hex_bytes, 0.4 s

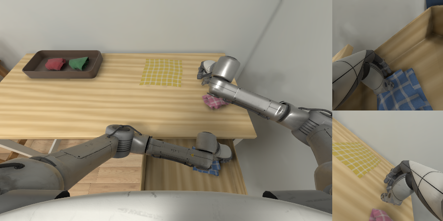R 187 517 544, -1 98 17, -7 -17 98, 31, tips 15 27 134, 25 74 135, 7 74 136, -11 75 131. L 268 750 194, 0 100 0, -100 0 0, 26, tips 15 -29 134, 25 -72 135, 7 -72 135, -12 -72 131. Base. Head 0 56. Camera 1459, 0 83 56, 100 0 0

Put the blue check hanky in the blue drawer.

800800800800800800B3B80080080080080080080080080080080080080283C53E81D81C7FFBF5800800800800800800800800800800800800800800800800800
